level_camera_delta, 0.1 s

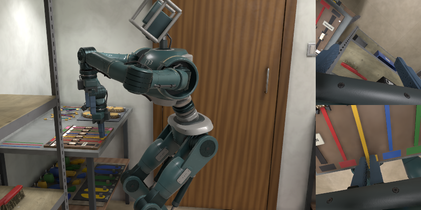R -271 552 1521, 5 100 -1, 13 1 99, 7. L -270 351 1288, 0 100 0, 34 0 -94, 110. Base. Camera 582, 0 26 97, 100 0 0

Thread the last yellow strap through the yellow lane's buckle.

R475502503501500504500 L500500500 B500500500
